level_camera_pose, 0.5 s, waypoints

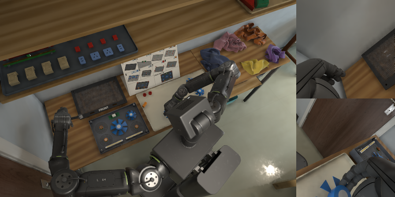R 196 1307 590, -3 100 -2, -75 -4 -66, 29, tips 13 18 104, 20 59 105, 5 60 105, -8 34 51, -17 33 46. L -386 1078 446, 0 100 0, 50 0 -87, 81, tips 13 10 103, 18 -89 104, 3 -90 105, -11 -90 102, -24 -88 86. Base. Camera 1362, 4 88 47, 100 -4 0
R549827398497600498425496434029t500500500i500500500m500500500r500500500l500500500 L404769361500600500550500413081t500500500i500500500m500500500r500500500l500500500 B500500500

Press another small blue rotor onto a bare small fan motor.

R523819387498600498427498432014t501510497i500495499m500495498r500501496l500501497 L403770361
